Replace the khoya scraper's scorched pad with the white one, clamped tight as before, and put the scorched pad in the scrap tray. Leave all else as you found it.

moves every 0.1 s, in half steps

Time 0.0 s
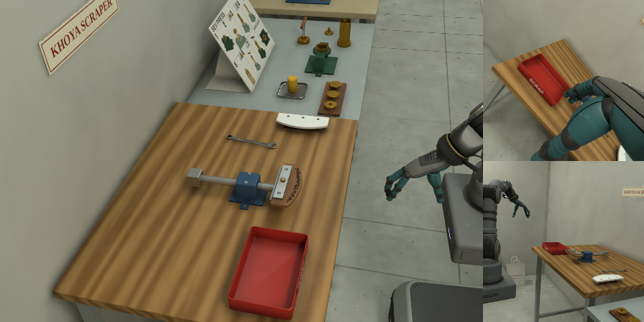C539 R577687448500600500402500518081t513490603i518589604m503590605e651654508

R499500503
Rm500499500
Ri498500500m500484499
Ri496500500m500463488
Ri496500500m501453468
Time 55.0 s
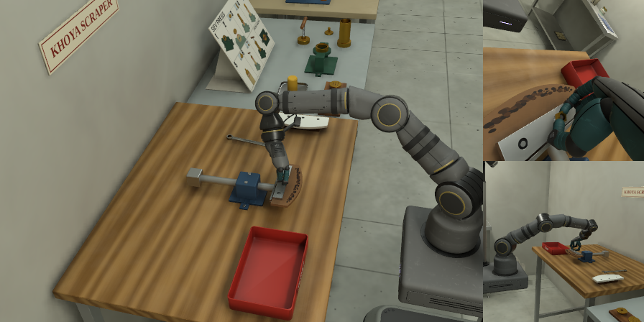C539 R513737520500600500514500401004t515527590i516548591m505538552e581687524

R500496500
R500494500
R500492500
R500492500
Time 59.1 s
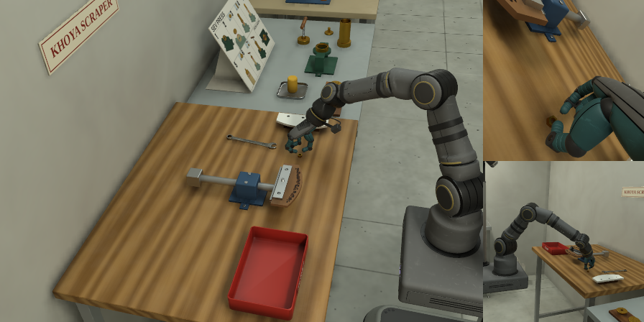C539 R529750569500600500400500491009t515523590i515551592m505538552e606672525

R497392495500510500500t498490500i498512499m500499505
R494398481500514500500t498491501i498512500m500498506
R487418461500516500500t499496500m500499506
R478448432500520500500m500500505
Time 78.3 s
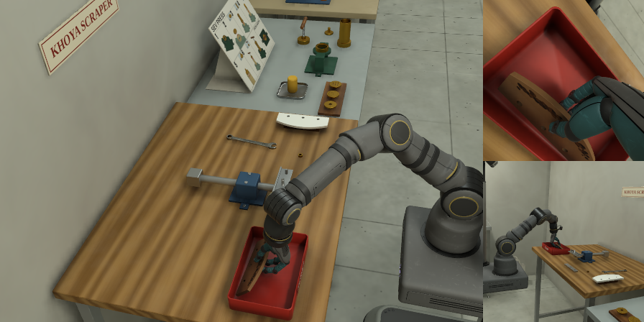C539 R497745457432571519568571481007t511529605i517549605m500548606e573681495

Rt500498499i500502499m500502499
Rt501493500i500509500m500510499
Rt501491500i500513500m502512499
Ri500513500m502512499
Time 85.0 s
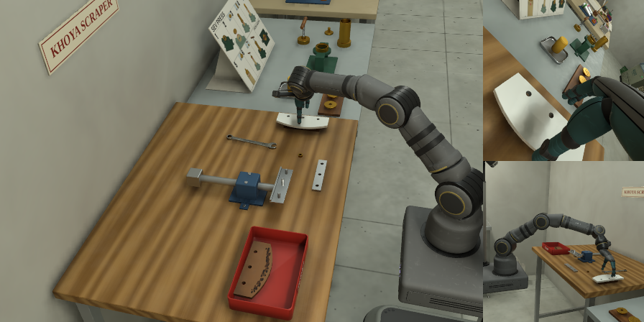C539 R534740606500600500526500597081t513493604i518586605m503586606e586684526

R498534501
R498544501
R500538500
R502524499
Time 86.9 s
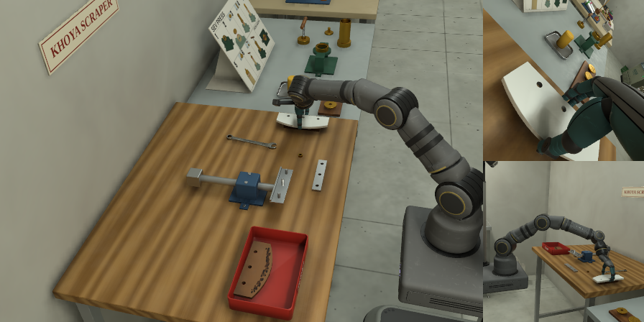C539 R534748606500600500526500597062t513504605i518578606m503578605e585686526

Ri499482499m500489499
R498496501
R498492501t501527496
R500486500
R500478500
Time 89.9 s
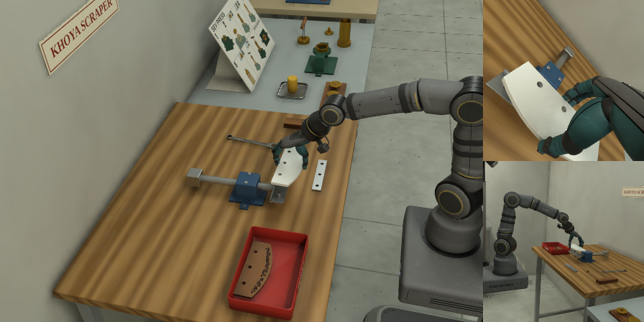C539 R520728525500600502405500530061t513504604i517577605m503578605e615659491

R490528458
R496524484
hold
hold
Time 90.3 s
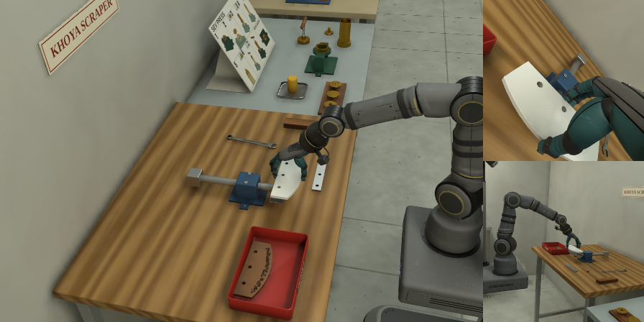C539 R518732519500600501404500527061t513504604i517577605m503578605e615659491

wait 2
R499500503
hold
R499504503
R499506503
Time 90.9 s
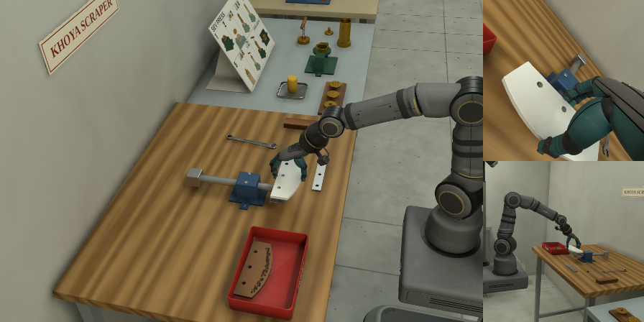C539 R518732519500600501404500527061t513504604i517577605m503578605e614659491

R498510501
R498510501
R500512500
R500512500
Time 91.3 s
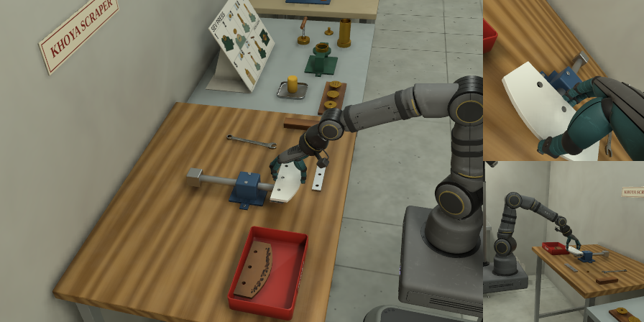C539 R518734519500600501404500527061t513504604i517577605m503578605e614659492

R501512502
R499510503
R499508503
hold
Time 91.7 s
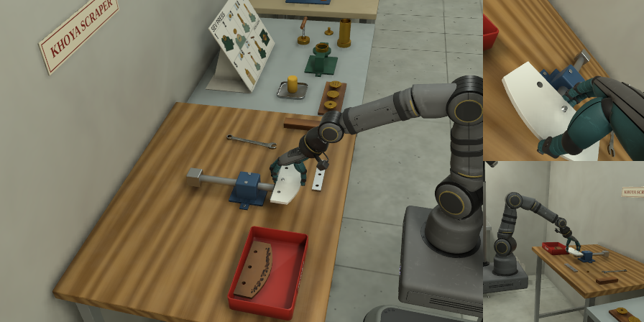C539 R518736519500600501404500527061t513504604i517577605m503578605e613660493

R500502500
hold
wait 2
Rt501514500i500491501m500495500
Rt500499500i500499500m500499500
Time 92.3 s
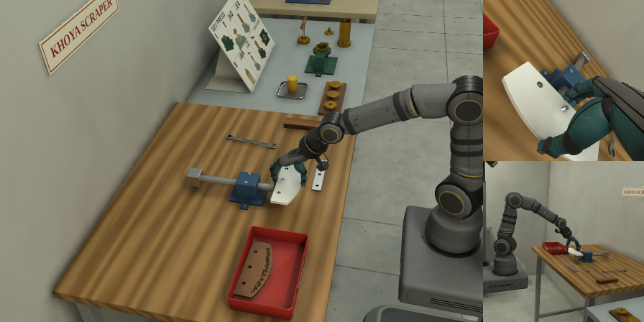C539 R518736519500600501404500527062t513504604i517578605m503578605e613660493

Ri500501500m500501500
Rt500499500i500502500m500502500
Rt500499500i500502500m500503500
Rt500496500i500504500m500504500
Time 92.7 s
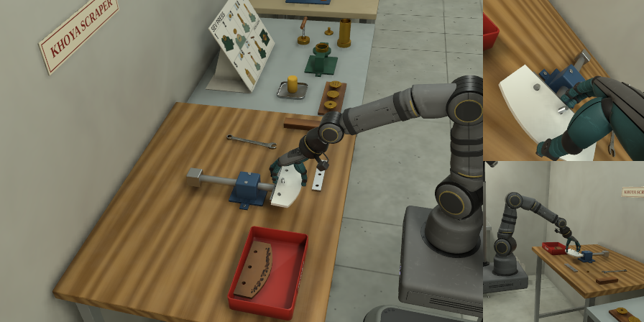C539 R518736519500600501404500527066t513501604i518580605m503580605e613659493

Rt500491500i500507500m500507500
Rt500493500i500504500m500505500
Rt500497500m500501500
hold
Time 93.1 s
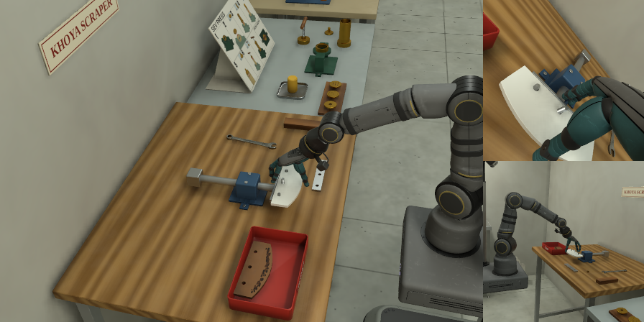C539 R518736519500600501404500527079t512493604i518584606m503586605e613660493

hold
hold
R501490502i500503499
R501474502
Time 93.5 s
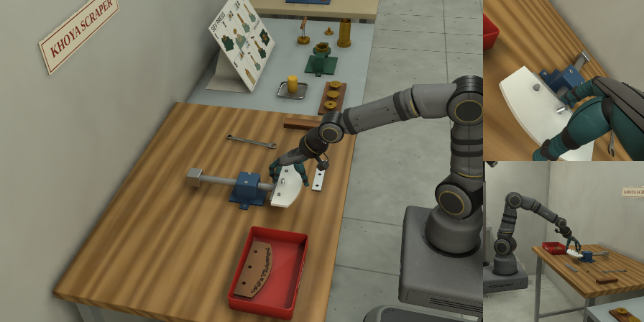C539 R518736519500600501404500527077t512494604i517581607m503585605e613659493

R505460504
R508454507
R517452509498498501500
R523454512
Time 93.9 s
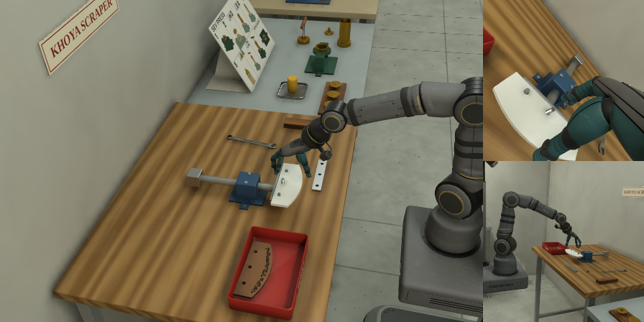C539 R520728520500600501404500526077t512494604i517581607m503585605e616659490

R523464512
R514478508
hold
hold
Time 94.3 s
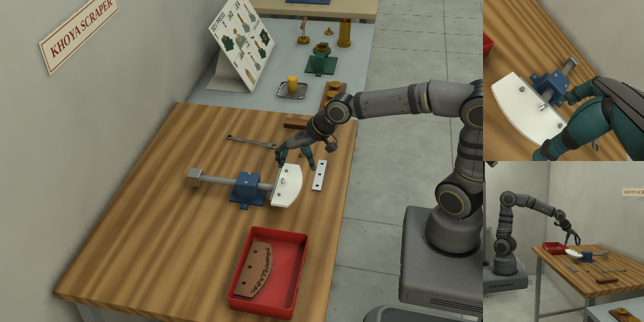C539 R523724521500600500403500526077t512494604i517581607m503585605e619659487

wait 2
Rm500494500
Rt500498499i498505498m500479495
Rt500497499i496507498m501460479
Rt500496499m502460462
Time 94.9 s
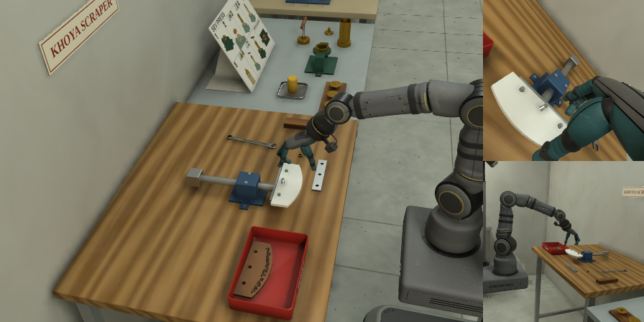C539 R523724521500600500403500526064t512492604i515584606m504552592e619659487

Ri497506498
hold
Rm500498494
Rm500500495
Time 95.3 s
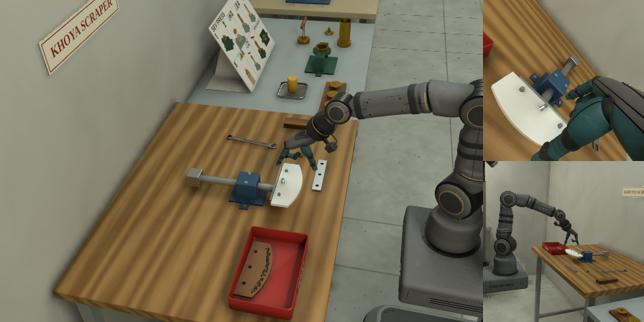C539 R523724521500600500403500526061t512490603i513589604m505536566e619659487

R503500505t500502501i500497501
R519500526t500508501i500492501
R538500552t500510498i500489496
R557500573t500511494i500488491
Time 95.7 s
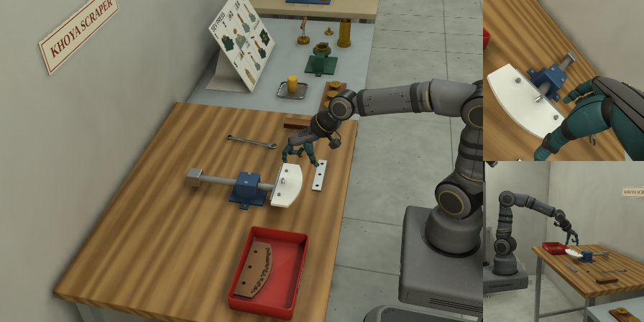C539 R527724526500600500403500526048t512497603i513577603m505537563e620659487

R565502583t501508494i500489487
R564512581i500490490
R558524575t497498492i500497495
R546544561i500497499
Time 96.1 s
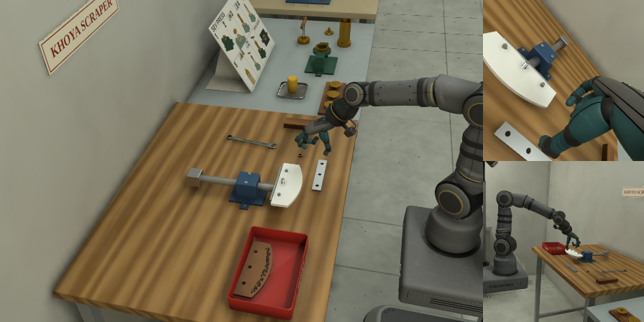C539 R537726538499600500403499526031t514508604i513567591m505537563e622659487

R535560547t499500488i501497500
R521582529t500507492
R512592516t499501500m500500499
R505592509t500506499i501492498m500500498
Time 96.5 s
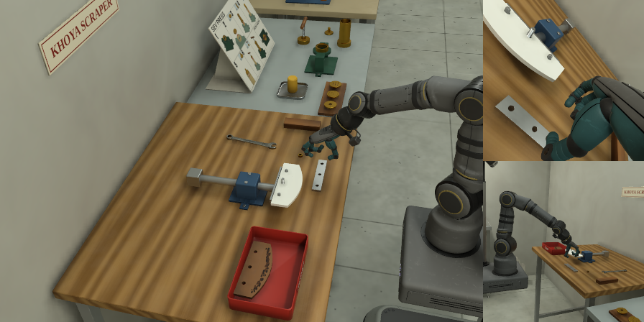C539 R542741545500600500403500526028t513510593i514564591m505537562e619659491

R502578503499502498500t500502498i499500500m500499500
R501548502t500500497m500500501
R500522500t500502498i499504501m500500501
hold
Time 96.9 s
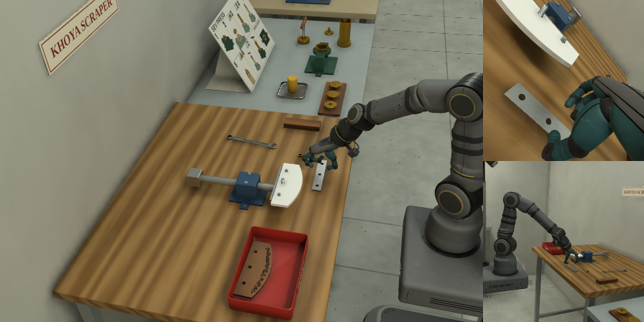C539 R542749545500600500404500527025t513513591i513564591m505537563e616659495

hold
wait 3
R498516501500498500500
R497532499
R498542501500498500500
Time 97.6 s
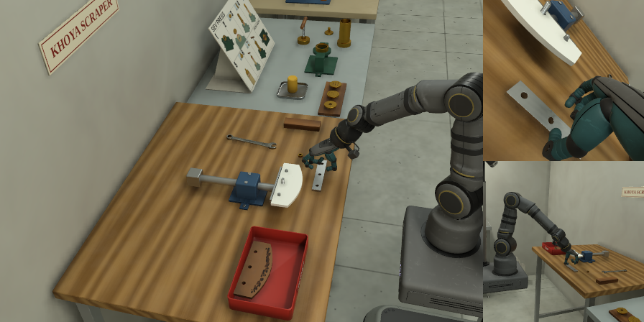C539 R542750545500600500404500526023t513515590i513564592m505537563e615660497

R498536501
R501522502
R500510500
hold
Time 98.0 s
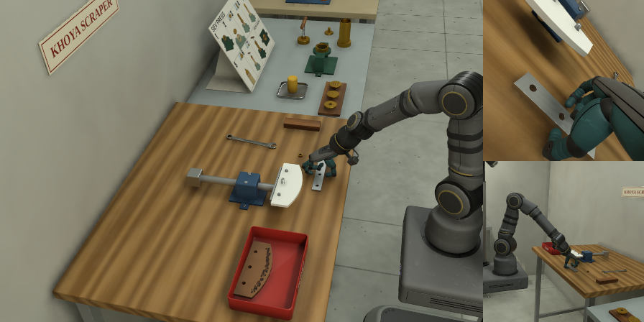C539 R542756545500600500403500526023t513515590i513564592m505537563e613660499

hold
Rt500502500i500497500
Rt501504500i501495500
Ri501495500
Ri501495500
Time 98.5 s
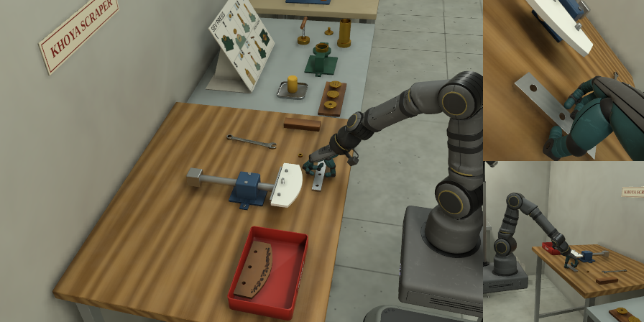C539 R542756545500600500403500526018t514518590i514560592m505537563e613660499

Rt500503500i500495500
Ri500495500
Rt500503500i500495500
Rt500500499i500498499
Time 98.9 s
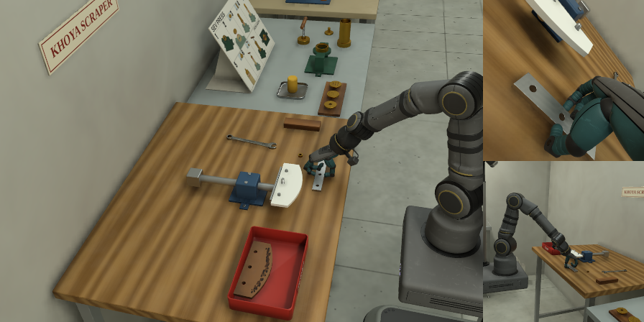C539 R542756545500600500403500526014t514520591i514556592m505536562e613660499

Rt500504498i501495497m500500498
Rt501508497i502492496m500500497
hold
R498496501t501509497i502490496m500500497
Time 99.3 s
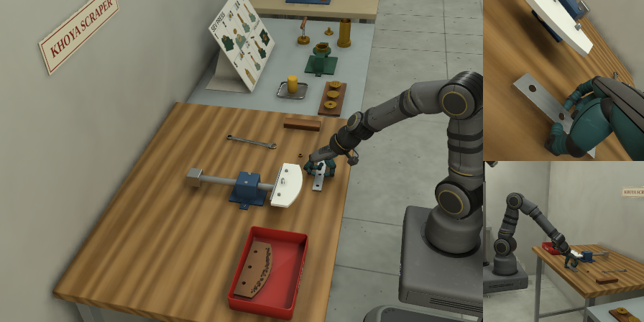C539 R542756545500600500403500526012t514521590i515555592m505537560e613660499

R498492501
R498486501m500500497
R500480500
R500472500
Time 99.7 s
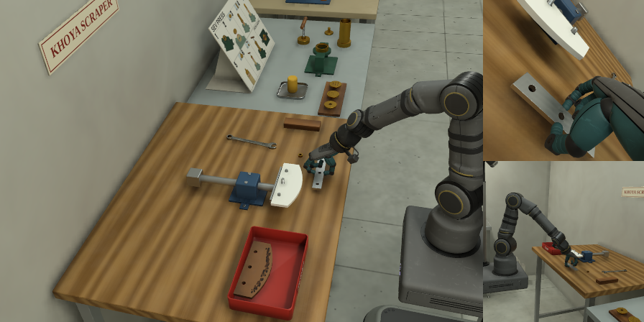C539 R542753545500600500403500526012t514522591i515556592m505537557e613660498

R500466500m500500498
R498472501
R498484501
Rm500501498
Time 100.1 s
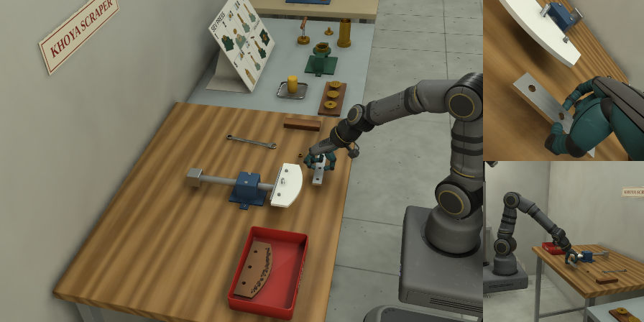C539 R542749545500600500403500526012t514522591i515556592m505537555e615659496

hold
hold
R500472500
R500442500
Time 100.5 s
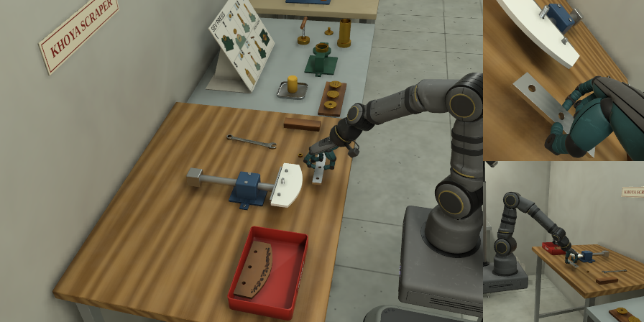C539 R542747545500600500403500526013t514522591i515556592m505538553e616659495

R497414499
R493408495
R477420483500502500500
R461442467
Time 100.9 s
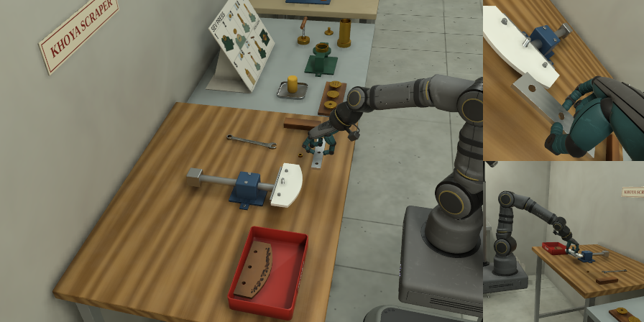C539 R540732543500600500403500526013t514522591i515556592m505538553e620659490

R437468449
R419486433499502498500
R406496422
R404500419
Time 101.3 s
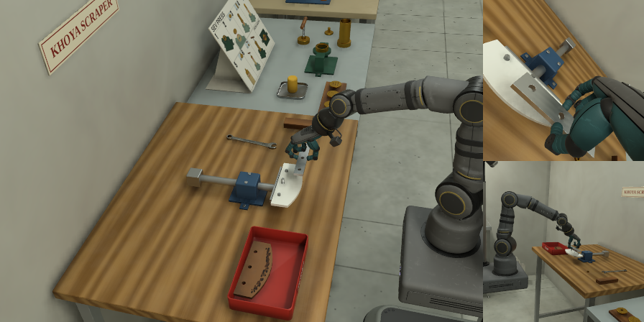C539 R528730533501600500404501527013t514522591i515556592m505538553e617659491

R413504427498502501500
R427510440
R453520462
R475528480
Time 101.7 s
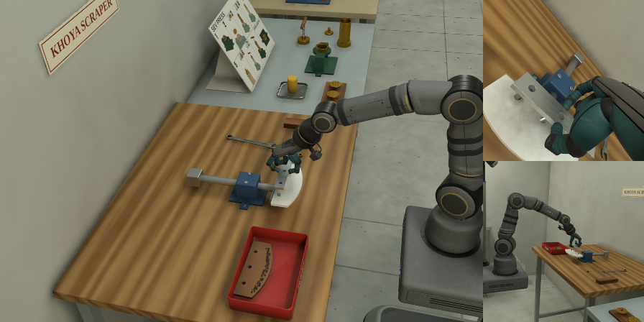C539 R514732522501600500404501528013t515522591i515556592m505538553e611660495

R492522493
hold
hold
hold
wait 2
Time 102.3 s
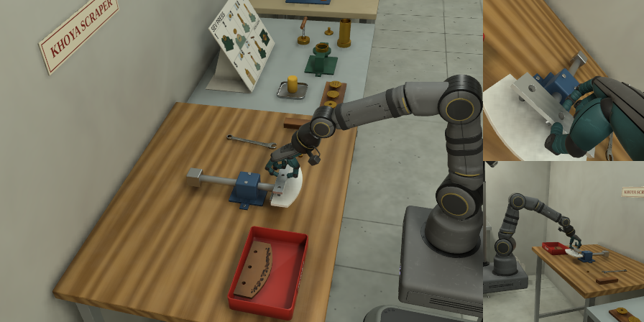C539 R514734521501600499404501528013t515522591i515556592m505538553e609660495

R500500500501500502500
R501502502
R501504502500498504500
R501508502
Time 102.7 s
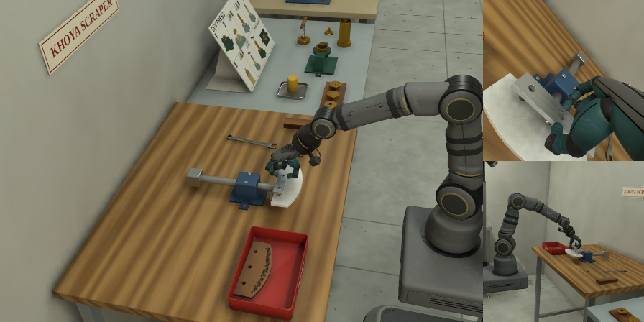C539 R514734521500600500404500528013t515522591i515556592m505538553e610660495

R501510502
R500510500
R498510501
R498510501
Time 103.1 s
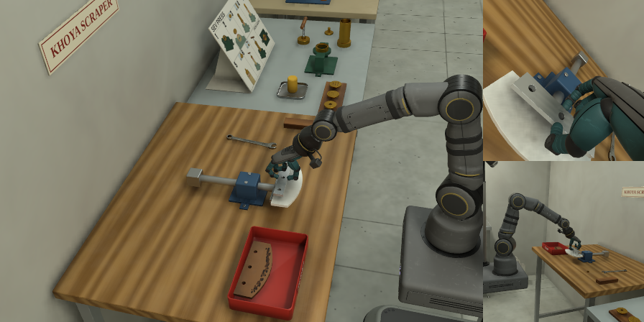C539 R514736521499600500404499527013t515522591i515556592m505538553e610660495

R499510503
R501510502
R501510502
R500510500
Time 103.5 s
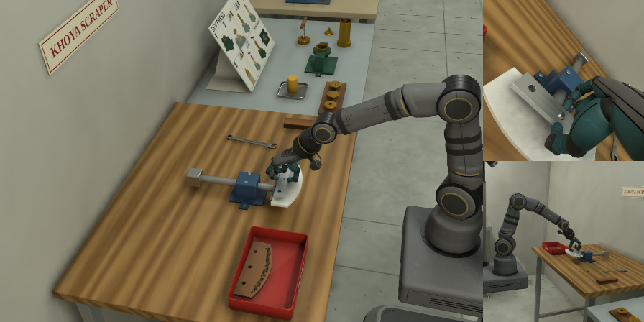C539 R514738522499600500404499527013t515522591i515556592m505538553e609661496

R500508500
R500506500
hold
hold
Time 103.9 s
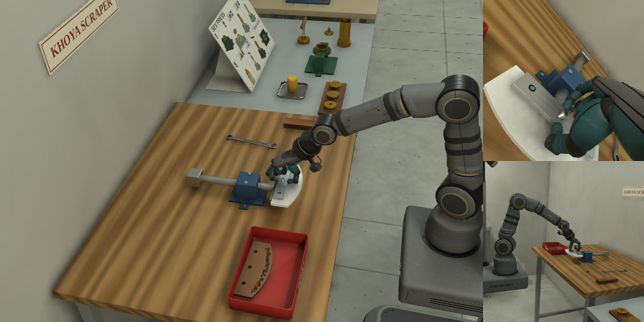C539 R514739522499600500404499527013t515522591i515556592m505538553e609661496

hold
Rt501506498i500492497
Rt500502499i500497499
R498498501499498498500t500499500i500501500
R499494503t500498500
R502474512t500497500i501502500
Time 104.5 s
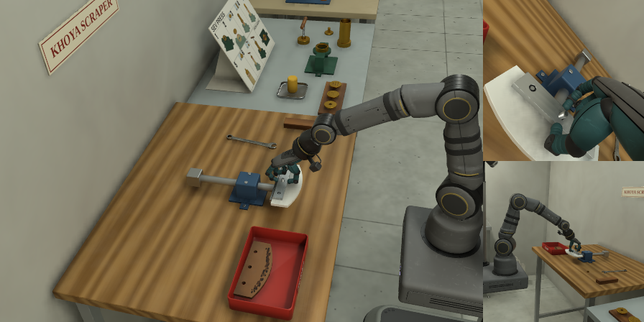C539 R514739522499600499404499526014t515521591i515557592m505538553e608661496

R509456529t500497500i500502500
R519454563t499496500i499505500m500500501
R528468594t499498500i499504499m500499505
R535484623i499502499m500499506e503504533
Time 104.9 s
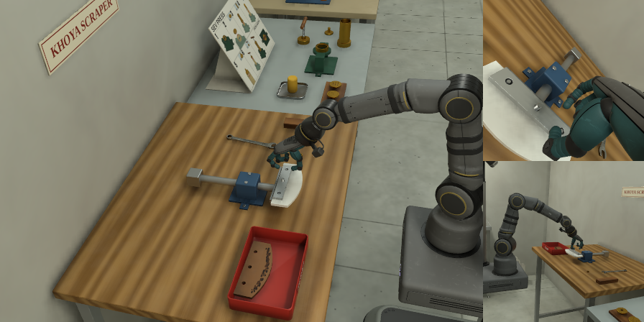C539 R516733530499600499404500526020t514517591i515561592m505537555e610660496

R539494634m500499506e498508545
R540498640m500500504e496512555
R541502638502500499500m500500503
R537512624
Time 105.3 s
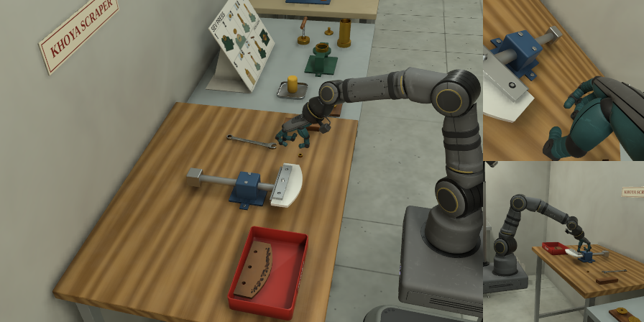C539 R524732553499600499403500526020t514517591i514562591m505536561e610662505

R532526606
R521554573
R512578546
R505586520
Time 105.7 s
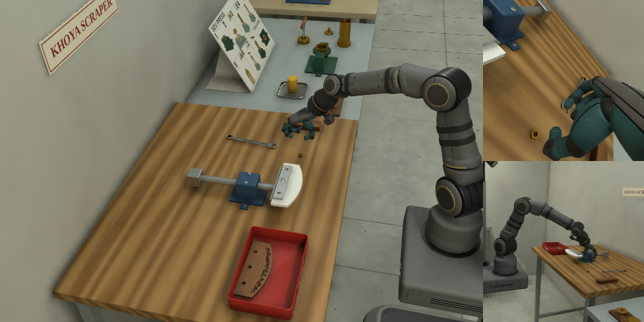C539 R528737568500600500403500526020t514517591i514562591m505536562e608666514

R502576508
R500548500
R500522500
hold
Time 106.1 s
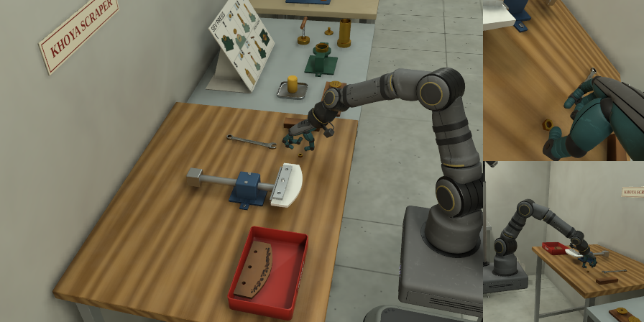C539 R529750569500600500404500526020t514517591i514562591m505536562e607668519

hold
R500506500500478500500t500503500i500497500
R502514499500456500500t500502500i500499500
R503522501500444500500t500505499i500496499m500500499
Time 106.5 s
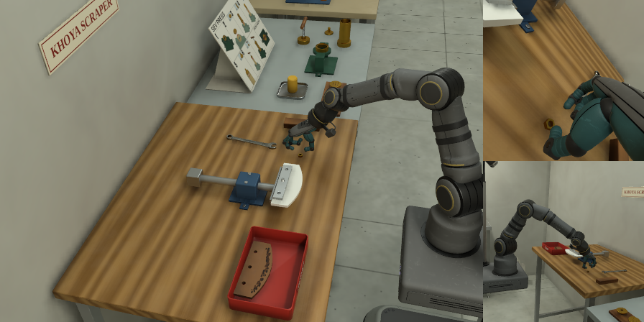C539 R529751569500600500401500516017t514518591i514560591m505536562e608669521

R502524503500450500500t500504500i500497500m500500501
R501524502500468500500t500502499i500497499m500501500
R501522502t500499500i500499500m500500501
R500516500t500499500i500499500
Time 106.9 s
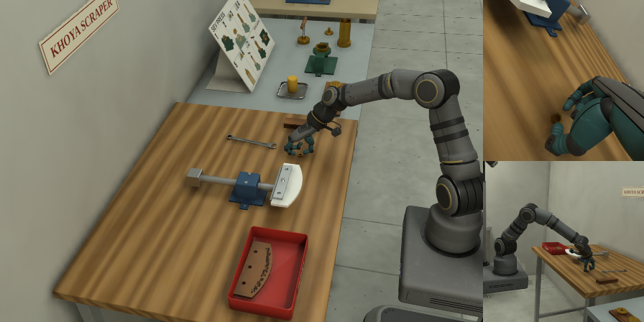C539 R529755569500600500400500493013t514521590i514557591m505537562e608674528

Rt501503499i501495499m500500498
Rt501500500i500499500m500500499
Rt500504499i500497499m500500499
Rt500500501i499502501m500500501
Rt500501501i500498501
